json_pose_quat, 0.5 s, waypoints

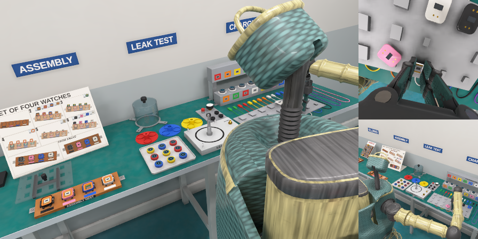R 670 -432 814, 1 -1 -100, 33 -94 1, 20. Base. Camera -403 284 1459, 87 -8 -49, -15 -98 -11
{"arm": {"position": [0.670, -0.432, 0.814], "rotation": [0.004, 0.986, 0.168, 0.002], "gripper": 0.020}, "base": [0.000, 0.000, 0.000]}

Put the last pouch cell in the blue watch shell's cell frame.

{"arm": {"position": [0.673, -0.261, 0.847], "rotation": [0.006, 0.998, 0.056, 0.003], "gripper": 0.016}}
